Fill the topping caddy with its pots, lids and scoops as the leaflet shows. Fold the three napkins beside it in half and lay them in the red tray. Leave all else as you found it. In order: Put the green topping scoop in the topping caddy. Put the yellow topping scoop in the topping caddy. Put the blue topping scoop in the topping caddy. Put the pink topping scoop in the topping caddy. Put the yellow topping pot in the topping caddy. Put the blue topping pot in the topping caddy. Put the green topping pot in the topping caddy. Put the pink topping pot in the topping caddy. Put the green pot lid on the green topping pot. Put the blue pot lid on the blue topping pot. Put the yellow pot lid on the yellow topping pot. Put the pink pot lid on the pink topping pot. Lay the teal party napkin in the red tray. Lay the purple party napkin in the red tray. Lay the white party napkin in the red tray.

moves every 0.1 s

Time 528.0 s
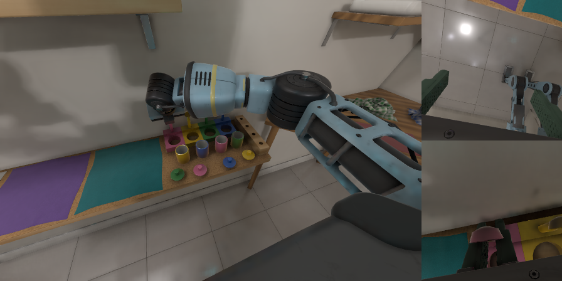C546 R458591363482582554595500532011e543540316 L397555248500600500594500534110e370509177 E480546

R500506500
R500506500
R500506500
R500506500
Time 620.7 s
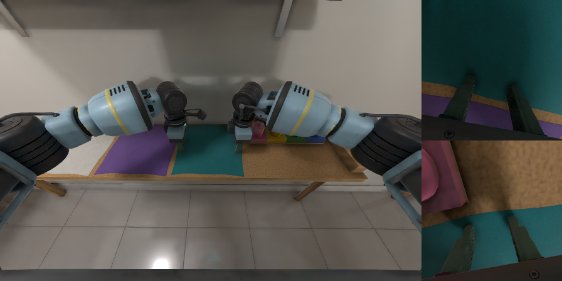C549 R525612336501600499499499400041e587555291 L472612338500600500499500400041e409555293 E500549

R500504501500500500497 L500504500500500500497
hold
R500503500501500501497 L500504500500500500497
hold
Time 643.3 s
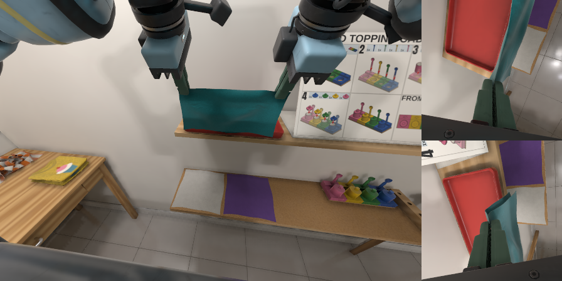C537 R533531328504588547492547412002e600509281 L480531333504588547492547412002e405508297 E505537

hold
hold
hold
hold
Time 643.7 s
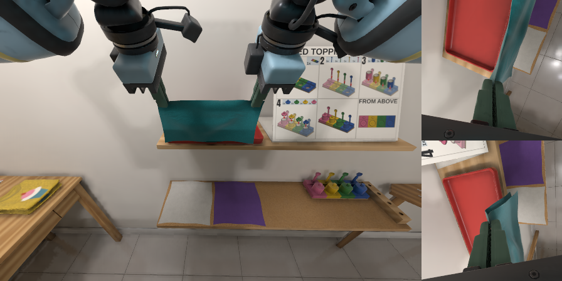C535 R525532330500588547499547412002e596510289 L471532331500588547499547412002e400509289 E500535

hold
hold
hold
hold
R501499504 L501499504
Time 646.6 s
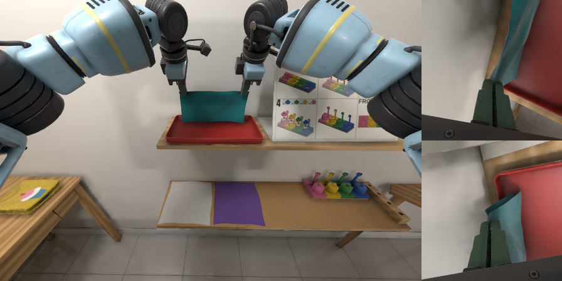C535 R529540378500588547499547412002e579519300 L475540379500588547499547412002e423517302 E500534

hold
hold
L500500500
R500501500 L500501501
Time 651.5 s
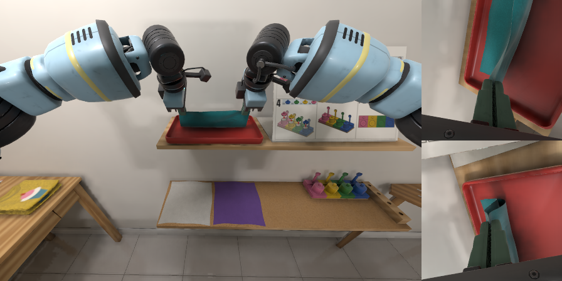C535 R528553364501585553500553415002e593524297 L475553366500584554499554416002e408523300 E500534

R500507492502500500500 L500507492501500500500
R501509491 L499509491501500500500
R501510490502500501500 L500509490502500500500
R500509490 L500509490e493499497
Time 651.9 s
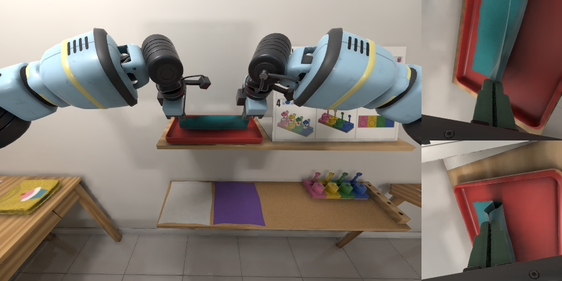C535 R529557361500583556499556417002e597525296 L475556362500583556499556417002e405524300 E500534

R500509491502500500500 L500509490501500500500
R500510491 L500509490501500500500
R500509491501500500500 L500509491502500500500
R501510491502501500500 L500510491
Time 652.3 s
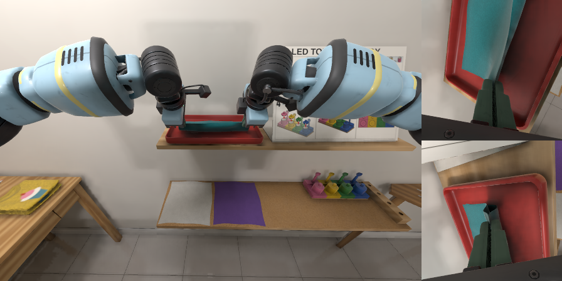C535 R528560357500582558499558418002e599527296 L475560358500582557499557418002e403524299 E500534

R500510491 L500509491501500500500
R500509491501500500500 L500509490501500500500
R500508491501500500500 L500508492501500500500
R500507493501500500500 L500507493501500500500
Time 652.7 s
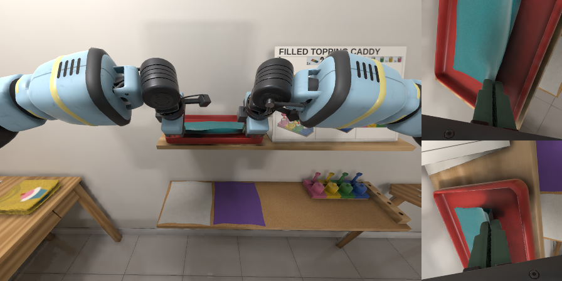C535 R529564353501581559499559419002e601528295 L475563354500581559499559419002e401526298 E500534

R500505495501500500500 L500506495501500500500
R500504497 L500504497501500500500
R500502498 L500502498
hold
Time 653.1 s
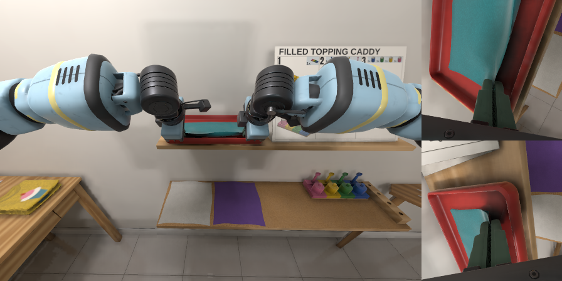C535 R529566351501580560499560420002e602529295 L475566352501580560499560420002e400527298 E500534

hold
R500500500
L500499501
R500497501499500500500 L500497501498500500500
R499495501497499500500 L501494501497500500500
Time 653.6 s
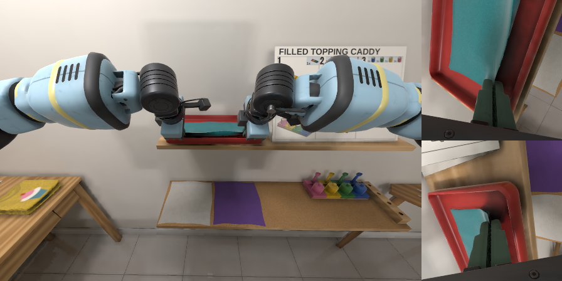C535 R528565351500581559499559419002e602529295 L475565352500581558499558419002e400526298 E500534

R499495500 L501495501
R500498500
hold
hold
R500500500500500500511 L500500500500500500511
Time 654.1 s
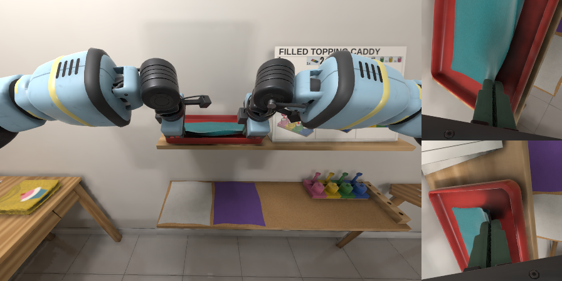C535 R528564351500582558500558418002e601528295 L475564353500582558499558418002e401526299 E500534

hold
hold
hold
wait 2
R500497499 L499497498
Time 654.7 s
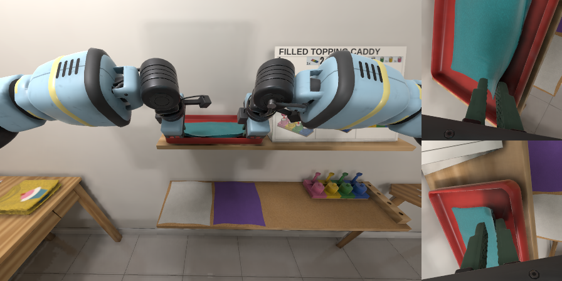C535 R528564351500582558500558418013e601528295 L475564352500582558499558418013e401526298 E500534

R500494497 L499493496
R500489494 L500489494
R500486491499501499500 L500487492499500500500
R501485487 L500485488
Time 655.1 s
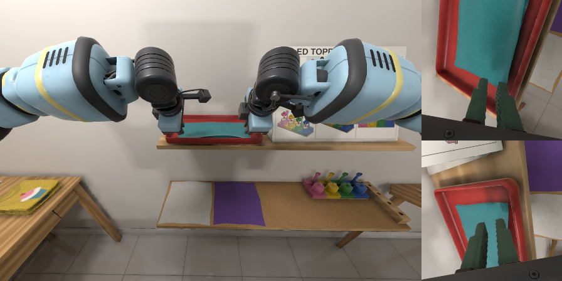C535 R528559348501582557499557418013e601526294 L475559350500582557499557418013e401524298 E500534

R500485484498500500500 L499485483498500500500
R500489479496500500500 L499489479496500500500
R500493476495500500500e502490494 L500493476495500500500e498490495
R500495475495500500500 L500495475495500500500
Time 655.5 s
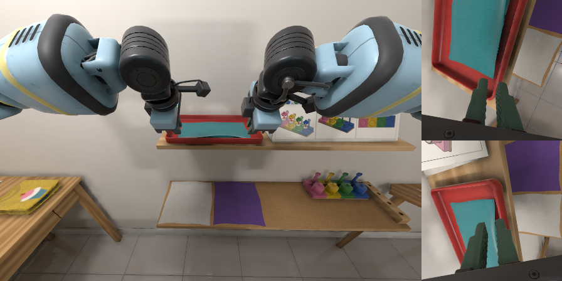C535 R528555340501584553499553416013e602522292 L475555342501585553499553415013e400520295 E500534

R500495475495500500500 L500496475495500501500
R500496475494500500500 L500496476494500500500
R500496476494500500500 L500496476494500500500
R500496478495500500500 L500496478495500500500
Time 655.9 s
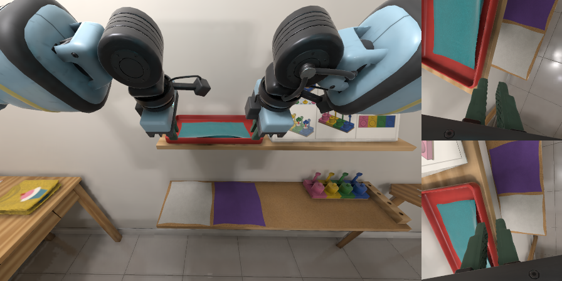C535 R528553329501589546499546411013e603520290 L475553330500589546499546411013e399518294 E500535

R500497482496500500500 L500496481496500500500
R500498486497500500500 L500497486497500500500
R500498490498500500500 L500499491
R500499495 L500500495499500500500
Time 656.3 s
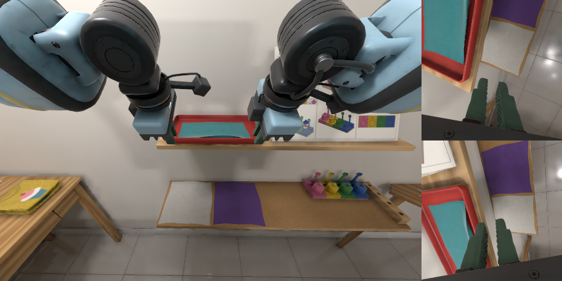C535 R528552323501590543499543410013e603518290 L475552324500590543499543410013e399517293 E500534

R500500499499500500500 L500500498499500500500
hold
hold
R500507499499500500531 L500507500499500500531
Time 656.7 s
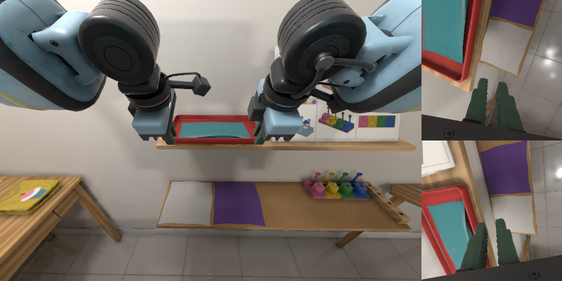C535 R528552323501591542499542409013e603518290 L475552324500591542499542409013e399517293 E500535

R500515498498500500500 L500515499498500500500
R500524498497500500500 L500524498497500500500
R500531497496500500500 L500530497496500500500e498511504
R500538496495500500500 L500538495495500500500e498515505
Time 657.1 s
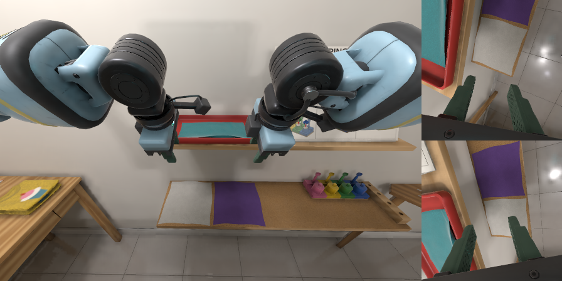C535 R528564322501593537499537407044e604523291 L475563323500593537499537407044e398521295 E500535

R500544495494500500500 L500543495494500500500e498519507
R500547495494500500500 L501547494493500500500
R500547495494500500500e501521506 L500546495494500500500
R500540496494500500500 L500541495495500500500
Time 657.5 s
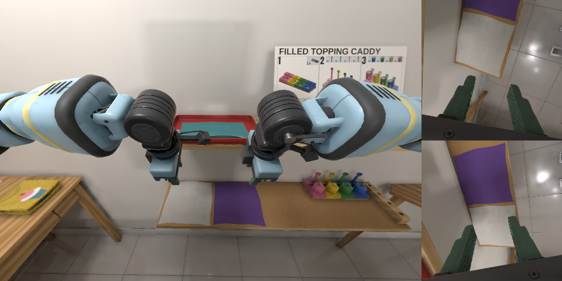C535 R528583319501596529499529404044e604532294 L475582321500596529499529404044e397530298 E500535

R500534496495500500500 L500534496495500500500
R499527497496500500500 L501527497496500500500
R500519498 L501518498498500500500
R500509499499500500500 L500509499499500500500
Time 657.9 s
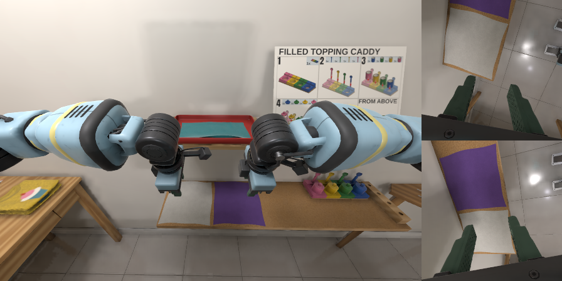C535 R528593318501597524499524403044e604538296 L475593320500597524499524403044e398536300 E500534

L500503499
hold
hold
R500501500
R500505500499500500500e500507503 L500505501499500500500e499508503
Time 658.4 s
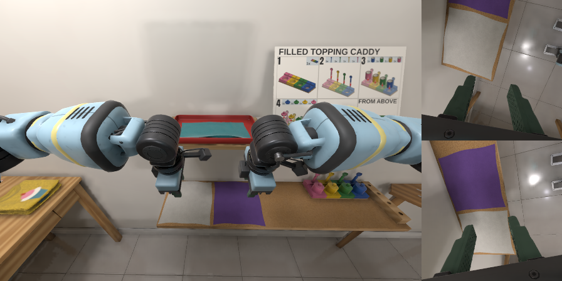C535 R528594318501597524499524403044e604539296 L475593320500597524499524403044e398537300 E500534

R500512500e501519509 L500512501e498520509
R500518501498500500500e501529514 L499518501498500500500e498530515
R500521501e501535518 L499521501e499536518
R500522501e500538518 L500522500e500539518
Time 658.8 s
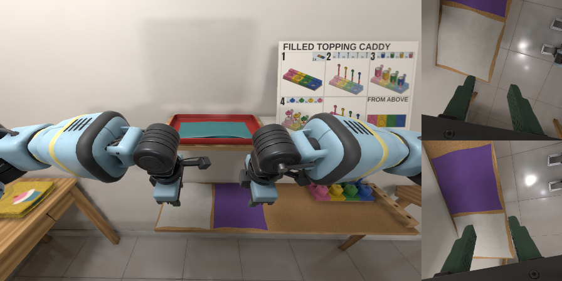C535 R528597311501598521499521402044e605545294 L475596313500598521499521402044e397544298 E500534

R500525500500500500500e500541516 L500525499500500500500e501541517
R500522500e499536514 L500522500e501536514
R500522499e498534513 L500522500e502534513
R500520499e498532512 L500520500e503532512
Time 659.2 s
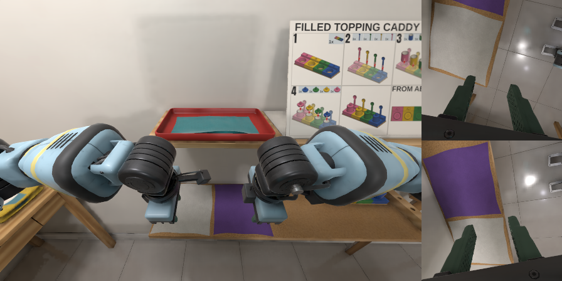C535 R528596301500598521499521402044e604551290 L475596303500598521499521402044e398550295 E500534

R500520499e498532511 L500520500e503532511
R500519500501500500500e497531510 L500519500501500500500e503530510
R500520500e497531509 L500520500e503530509
R500521500e497530508 L500520500e503530508
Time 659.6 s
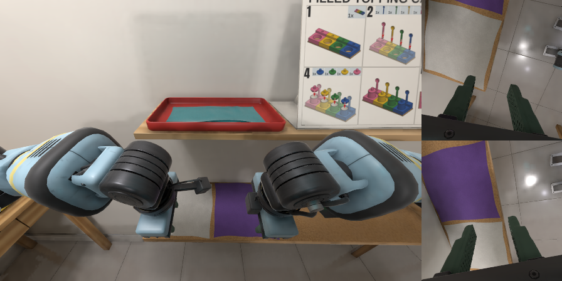C535 R528593294500598522499522402044e604553288 L475593296500598522499522402044e398551292 E500535

R500521500e497530507 L500521500e503530507
R500519500e497528507 L500520500e503527506
R500519500e497527506 L500519500501500500500e503527506
R500520500501500500500e497527506 L500520500e503527506
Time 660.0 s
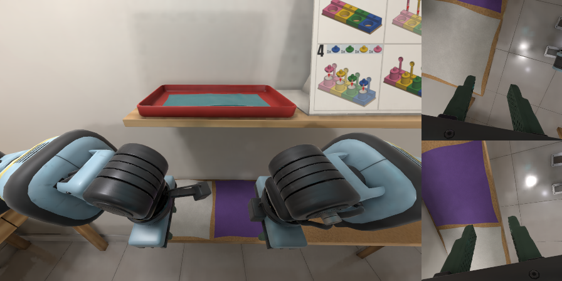C535 R528591290500598522499522402044e602554286 L475591291500597522499522403044e400553291 E500535

R500522500e497529505 L500522500e503528505
R500523500e497530505 L500522500e503529505
R500522501e497529505 L500522500e503528504
R500522501e497529504 L500522500e503528504
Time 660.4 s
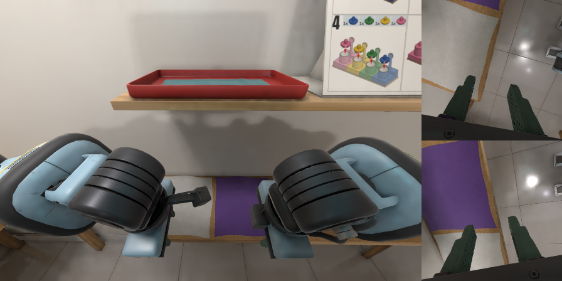C535 R528590287500597523499523403044e601556285 L475589288500597523499523403044e401555289 E500534

R500521500e497528504 L500521500e503527504
R500522500e497528504 L500522500e503527504
R500521500501500500500e496527504 L500521500501500500500e503527504
R500517500e496525505 L500516500e504524505
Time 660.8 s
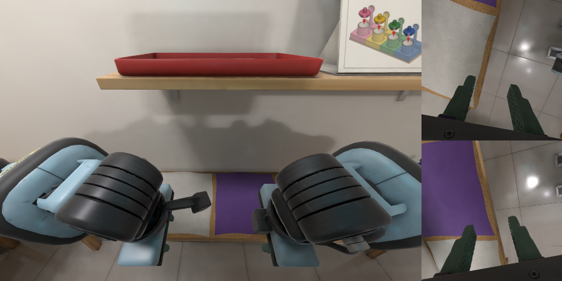C535 R528589284500597523499523403044e600559284 L475589286500597523499523403044e402557289 E500535

R500511500e496519504 L500511500e504518504
R500505500e497512503 L500506500e503511501
R500502500e498506501 Le501505500
hold
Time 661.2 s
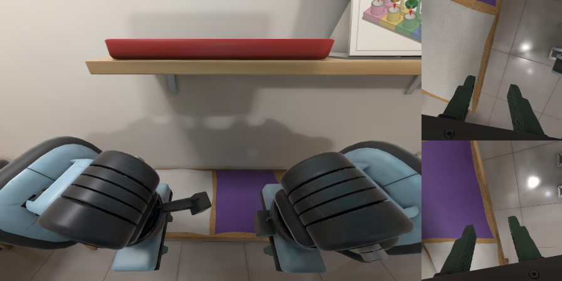C535 R528587283500597524499524403044e599560284 L475587284500597524499524403044e403557288 E500535

hold
hold
R505503504e508494496 L504503505e501494500
R509504509499500500500e517487492 L509504510499500500500e502487502
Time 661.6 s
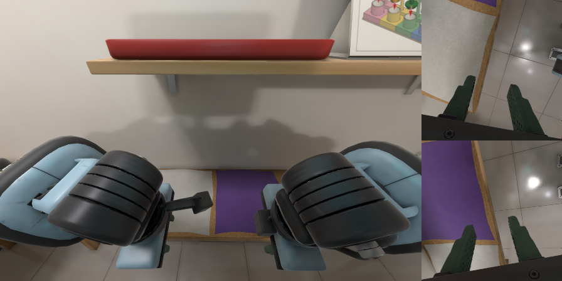C535 R529588284500597524499524403044e600559284 L476588286500597524499524403044e403556289 E500534

R515506515498500500500e525482488 L515506515498500500500e505481502
R518507520497500500500e529481484 L518508519497500500500e508478504
R523509525496500500500e530486481 L523509525496500500500e514483506
R527511529495500500500e526496481 L527510529495500500500e521495508
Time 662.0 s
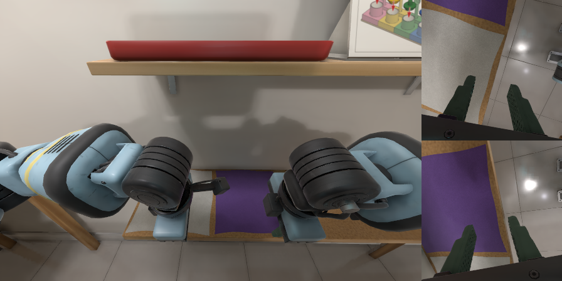C535 R536591292501598520499520402044e611552277 L483591293500598519499519402044e407549291 E500534

R529511531495500500500 L529511531495501500500e524503508
R528511530496500500500 L528512531496501500500
R528511530496500500500 L528512531496500499500
R528512530496500500500 L528512530496500499500
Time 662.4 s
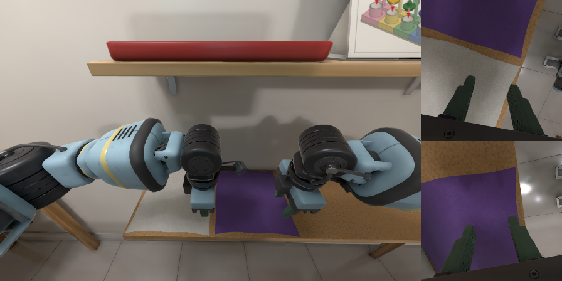C535 R548596305501599512499512401044e619554271 L495596306500599512499512401044e418551294 E500534

R528511530496500500500 L528512531496500500500
R527513530496500500500 L527513531496500500500
R521519529496500500500 L523519529496500500500
R515526527496500500500 L517525527496500499500
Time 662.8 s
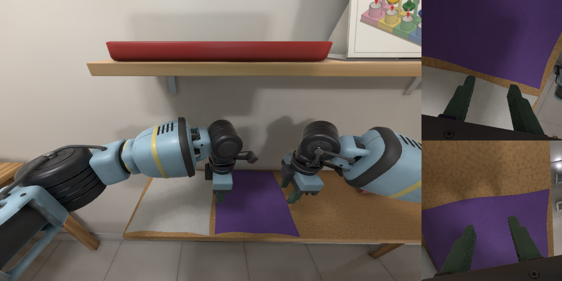C535 R560604319500600505499505400044e621556269 L507604321499600505499505400044e432554295 E500534

R507528521496500500500 L509528523497500499500
R502527516497500500500 L503527517497500500500
R500521511 L500522511498500500500
R500515507499500500500 L500516507
